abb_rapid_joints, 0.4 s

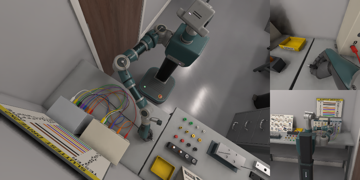R joints 91 17 -105 86 -130 39 -71, 640 154 14, 4 60 -80, 100 -7 -1, 5, tips 16 33 125, 15 61 125, 7 44 74, -10 40 66, -22 39 60. Torso joints 598. Base. Camera 704 -1 1003, -28 -11 -95, -55 84 6
MoveAbsJ [91.5,17.0,-104.9,85.6,-129.7,38.9,-70.6], vmax, fine, tool0;
g_MoveTo 4.6;
Set_thumb [16.4,32.9,124.6];
Set_index [15.4,61.3,125.1];
Set_middle [6.7,43.8,74.0];
Set_ring [-10.1,40.1,66.0];
Set_little [-21.5,38.7,59.7];
Set_torso [598.3];
Set_base [0.0,0.0,0.0];

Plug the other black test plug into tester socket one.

MoveAbsJ [91.4,17.1,-104.9,85.7,-129.9,39.0,-70.5], vmax, fine, tool0;
g_MoveTo 0.0;
Set_thumb [15.9,40.6,122.9];
Set_index [16.6,52.9,124.2];
Set_middle [6.6,43.9,74.1];
Set_ring [-10.2,40.0,66.1];
Set_little [-21.2,38.7,59.8];
Set_base [0.1,0.1,0.0];
